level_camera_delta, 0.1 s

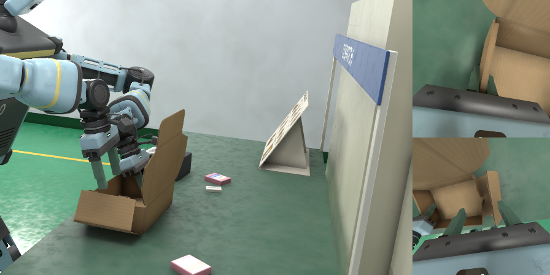R -200 405 1157, 25 97 7, -22 13 -97, 72. L -126 527 1400, 47 87 -11, -25 1 -97, 9. Base. Camera 552, 2 24 97, 100 -9 0

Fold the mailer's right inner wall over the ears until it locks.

R494492464520498501500 L501518499500501500497 B500500500
